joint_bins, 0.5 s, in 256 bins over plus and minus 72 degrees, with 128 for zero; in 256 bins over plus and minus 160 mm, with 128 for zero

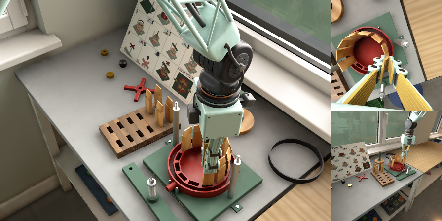R joints 2 40 109 0 31 29, 763 -27 141, 0 0 -100, -52 -86 0, 10. Torso joints 158. Base. Camera 319 -409 906, 44 55 -71, 78 -63 -1

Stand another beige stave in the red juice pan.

128 131 129 129 124 128 0 128 128 128 128
